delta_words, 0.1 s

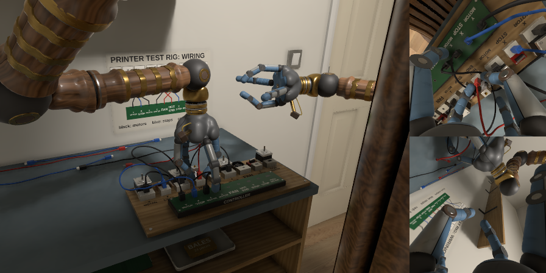R 133 197 930, -99 0 -15, 0 -100 0, 24, tips 0 -22 179, 144 0 160, 0 22 179, -146 0 158. L -13 413 751, 4 100 -8, -89 0 -46, 25, tips 0 22 179, 97 0 179, 0 -22 179, -85 0 179. Base. Camera 451, 0 37 93, 100 -1 0

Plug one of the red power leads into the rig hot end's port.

R right 0 close 1t500500500i503500497m500500499r501500501 L left 1 up 24 tipaway 1 open 1t500501500i500500500m500500500r499500500 B500500500
